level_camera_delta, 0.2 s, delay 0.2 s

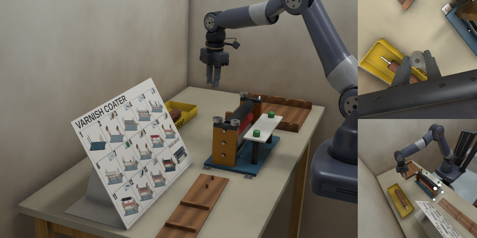R 133 536 1736, -1 100 0, 60 1 -80, 27. Base. Camera 705, 1 37 93, 100 -2 0

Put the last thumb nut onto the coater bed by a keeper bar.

R584462438501412499473 B500500500
